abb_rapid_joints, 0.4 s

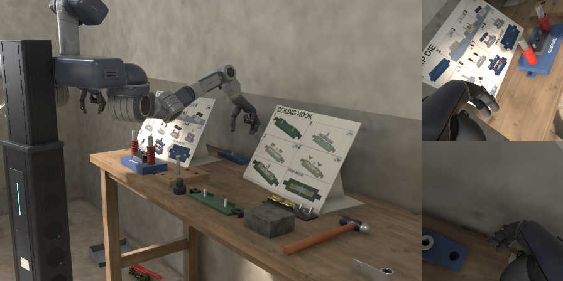R joints -20 83 46 34 -65 -85 24, 695 -176 147, -22 0 -98, 83 -53 -18, 67, tips 15 6 124, 24 88 126, 6 88 126, -10 40 66, -22 39 60. L joints 85 76 -54 87 102 -100 -46, 402 421 201, 0 0 -100, -64 77 0, 46, tips 15 -16 124, 24 -77 125, 6 -77 125, -10 -40 66, -21 -39 60. Torso joints 523. Base. Camera -814 -1274 526, 75 63 -22, 64 -77 0
T_ROB_R: MoveAbsJ [-20.2,83.2,45.7,33.7,-65.0,-85.5,23.6], vmax, fine, tool0;
T_ROB_R: g_MoveTo 66.6;
T_ROB_R: Set_thumb [15.4,6.1,123.9];
T_ROB_R: Set_index [23.9,87.7,125.7];
T_ROB_R: Set_middle [6.5,87.6,125.7];
T_ROB_R: Set_ring [-9.8,39.9,65.8];
T_ROB_R: Set_little [-21.6,38.8,59.5];
T_ROB_L: MoveAbsJ [84.5,75.8,-54.1,86.8,101.6,-100.3,-46.3], vmax, fine, tool0;
T_ROB_L: g_MoveTo 46.3;
T_ROB_L: Set_thumb [15.2,-15.9,124.4];
T_ROB_L: Set_index [24.1,-77.3,125.3];
T_ROB_L: Set_middle [6.3,-77.2,125.1];
T_ROB_L: Set_ring [-9.8,-40.0,65.8];
T_ROB_L: Set_little [-21.4,-39.3,59.8];
Set_torso [523.4];
Set_base [0.0,0.0,0.0];

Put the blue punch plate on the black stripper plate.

T_ROB_R: MoveAbsJ [-21.5,76.8,48.2,33.0,-58.0,-71.7,26.5], vmax, fine, tool0;
T_ROB_R: g_MoveTo 66.1;
T_ROB_R: Set_thumb [15.4,6.2,123.9];
T_ROB_R: Set_index [23.9,87.9,125.7];
T_ROB_R: Set_middle [6.5,87.8,125.7];
T_ROB_R: Set_ring [-9.8,39.9,65.7];
T_ROB_R: Set_little [-20.6,38.6,59.2];
T_ROB_L: Set_thumb [15.3,-15.9,124.4];
T_ROB_L: Set_middle [6.2,-76.8,125.0];
T_ROB_L: Set_ring [-9.9,-40.1,65.4];
T_ROB_L: Set_little [-21.2,-39.3,59.8];
Set_base [0.0,0.1,0.0];
